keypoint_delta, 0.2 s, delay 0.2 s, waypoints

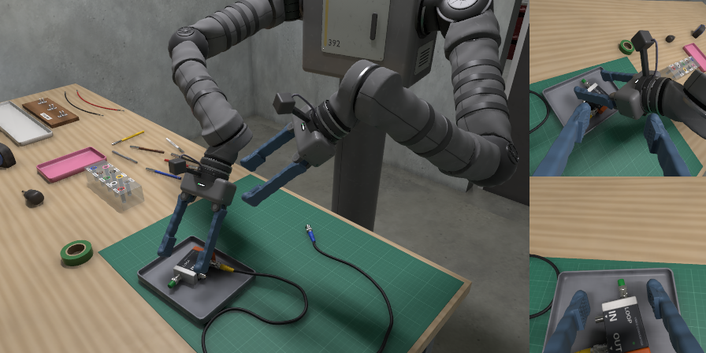R -170 536 607, -35 75 -56, -85 0 53, 74. L -33 387 637, -73 67 13, -6 -26 96, 70. Camera 1398, -1 51 86, 100 3 0

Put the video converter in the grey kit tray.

R514424525525502487479502513 L501499500500501500500501500
